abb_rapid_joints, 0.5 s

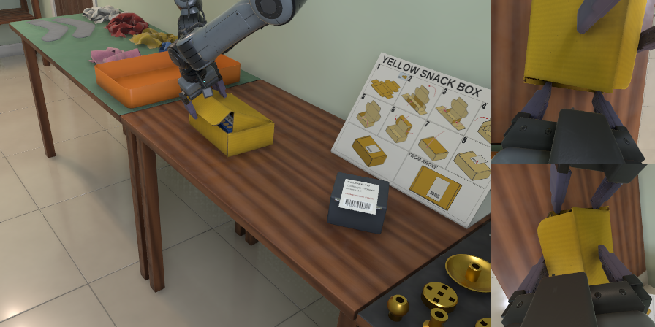R joints 32 19 -121 91 21 -56 8, 222 22 104, 42 27 -87, 89 3 45, 94. L joints 43 38 -113 89 -18 -18 35, 263 127 79, 1 -36 -93, -100 -1 -1, 81. Torso joints 682. Base. Camera -335 -1101 666, 45 73 -52, 86 -51 4
T_ROB_R: MoveAbsJ [31.9,18.6,-120.8,90.7,21.3,-56.0,7.8], vmax, fine, tool0;
T_ROB_R: g_MoveTo 94.0;
T_ROB_L: MoveAbsJ [43.2,37.9,-113.4,89.3,-18.1,-17.9,34.6], vmax, fine, tool0;
T_ROB_L: g_MoveTo 80.5;
Set_torso [682.1];
Set_base [0.0,0.0,0.0];

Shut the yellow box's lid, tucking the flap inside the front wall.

T_ROB_R: MoveAbsJ [31.8,18.7,-120.7,90.5,21.1,-55.7,8.0], vmax, fine, tool0;
T_ROB_L: MoveAbsJ [42.8,37.0,-113.1,88.2,-18.6,-18.4,35.5], vmax, fine, tool0;
Set_base [-0.1,0.0,0.0];
